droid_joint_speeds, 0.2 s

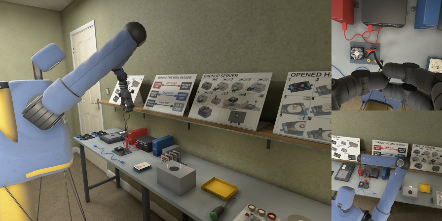R joints 131 10 -104 116 -65 26 -86, 580 132 349, 10 3 -99, 24 -97 -1, 0, tips 0 -9 159, 15 4 161, -15 5 159. Torso joints 620. Base. Camera 142 -1267 621, 47 86 -18, 87 -48 -3

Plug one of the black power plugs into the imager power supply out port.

[-0.08, -0.04, -0.03, 0.02, 0.02, -0.10, 0.05, 1.00, 0.000, 0.000, 0.000, 0.000, 0.000, 0.000, 0.000, 0.000, 0.000, 0.000, 0.000, 0.000, 0.00]
